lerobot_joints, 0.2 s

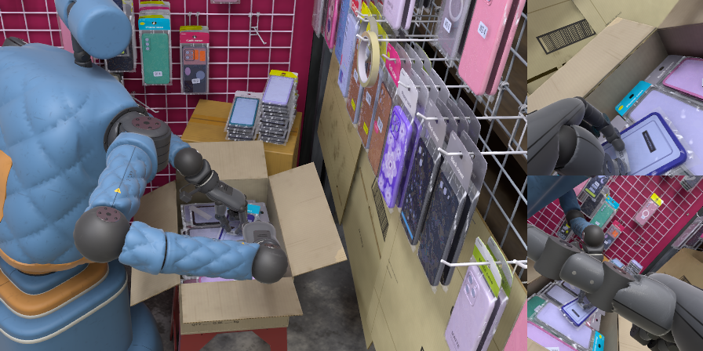R joints 101 146 -101 113 -26 72 79, 235 -503 735, 26 27 -93, 63 68 38, 44, tips 125 10 37, 28 100 125, 6 41 65, -13 37 59. L joints 71 -23 -92 84 19 -74 55, 383 -297 585, 2 -5 -100, -63 78 -6, 0, tips 16 -37 124, 25 -63 124, 6 -44 73, -13 -41 65. Torso joints 93. Camera -500 -1155 1684, 61 52 -60, 68 -73 6
{"right_j1.pos": 101.3, "right_j2.pos": 145.5, "right_j3.pos": -100.5, "right_j4.pos": 113.4, "right_j5.pos": -26.3, "right_j6.pos": 72.3, "right_j7.pos": 79.0, "right_grip.pos": 46, "right_thumb_x.pos": 124.9, "right_thumb_y.pos": 9.9, "right_thumb_z.pos": 36.7, "right_index_x.pos": 28.5, "right_index_y.pos": 100.4, "right_index_z.pos": 124.5, "right_middle_x.pos": 5.6, "right_middle_y.pos": 40.5, "right_middle_z.pos": 64.8, "right_ring_x.pos": -13.0, "right_ring_y.pos": 37.3, "right_ring_z.pos": 59.1, "left_j1.pos": 70.7, "left_j2.pos": -22.6, "left_j3.pos": -91.7, "left_j4.pos": 83.6, "left_j5.pos": 19.3, "left_j6.pos": -74.1, "left_j7.pos": 54.9, "left_grip.pos": 0, "left_thumb_x.pos": 15.8, "left_thumb_y.pos": -37.3, "left_thumb_z.pos": 123.7, "left_index_x.pos": 25.0, "left_index_y.pos": -62.7, "left_index_z.pos": 123.7, "left_middle_x.pos": 5.6, "left_middle_y.pos": -43.8, "left_middle_z.pos": 72.9, "left_ring_x.pos": -13.2, "left_ring_y.pos": -40.5, "left_ring_z.pos": 64.9, "t1.pos": 92.7}

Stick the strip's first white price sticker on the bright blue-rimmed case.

{"right_j1.pos": 101.3, "right_j2.pos": 145.5, "right_j3.pos": -100.5, "right_j4.pos": 113.4, "right_j5.pos": -26.3, "right_j6.pos": 72.4, "right_j7.pos": 79.0, "right_grip.pos": 46, "right_thumb_x.pos": 125.5, "right_thumb_y.pos": 10.0, "right_thumb_z.pos": 36.7, "right_index_x.pos": 28.6, "right_index_y.pos": 100.7, "right_index_z.pos": 124.4, "right_middle_x.pos": 5.6, "right_middle_y.pos": 40.6, "right_middle_z.pos": 64.7, "right_ring_x.pos": -13.0, "right_ring_y.pos": 37.4, "right_ring_z.pos": 59.0, "left_j1.pos": 70.4, "left_j2.pos": -22.5, "left_j3.pos": -92.1, "left_j4.pos": 83.2, "left_j5.pos": 19.0, "left_j6.pos": -73.7, "left_j7.pos": 55.0, "left_grip.pos": 0, "left_thumb_x.pos": 15.7, "left_thumb_y.pos": -37.7, "left_thumb_z.pos": 123.3, "left_index_x.pos": 24.5, "left_index_y.pos": -63.3, "left_index_z.pos": 124.2, "left_middle_x.pos": 5.6, "left_middle_y.pos": -43.9, "left_middle_z.pos": 72.4, "left_ring_x.pos": -13.2, "left_ring_y.pos": -40.6, "left_ring_z.pos": 64.4, "t1.pos": 92.5}
